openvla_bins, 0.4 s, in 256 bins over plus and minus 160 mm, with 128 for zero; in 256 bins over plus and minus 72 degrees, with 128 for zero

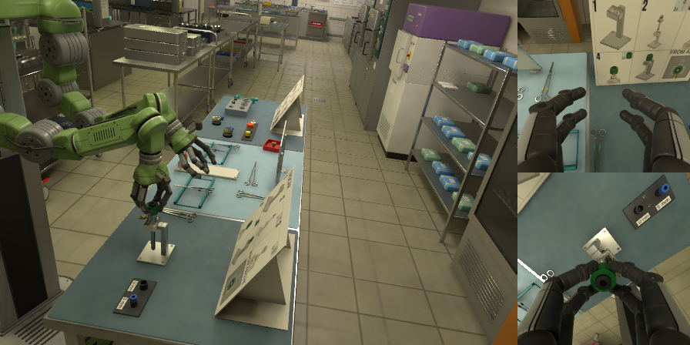R -310 99 1106, -11 88 46, -71 26 -66, 13, tips 19 -14 146, 18 15 146, -18 12 146, -18 -12 146. L -175 -15 1253, 60 77 22, -22 42 -88, 52, tips 18 34 147, 18 -34 147, -18 -34 147, -18 33 146. Base. Camera 792, 10 -89 -45

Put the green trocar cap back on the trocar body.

128 134 132 124 158 144 0 128 128 128 128 128 128 128 128 128 128 128 128 128 128 128 128 128 128 105 128 128 128 128 128 128 128 128 128 128 128 128 128 128 128
